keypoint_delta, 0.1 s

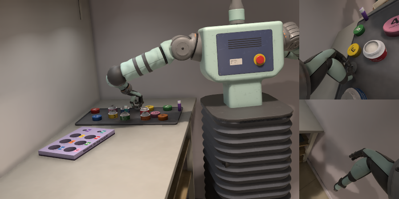R 475 381 1867, 0 100 -1, -7 1 100, 81, tips 13 -10 103, 18 89 104, 3 90 105. L -106 524 1849, 0 100 0, -80 -1 -61, 0, tips 14 -31 89, 16 -44 91, 6 -36 57. Base. Camera 544, -2 25 97, 100 8 0

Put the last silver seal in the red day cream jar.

R501500499499500501499499501t500500500m500500500 L506474485502500493500500508t501496499i501503499m500500498 B500500500
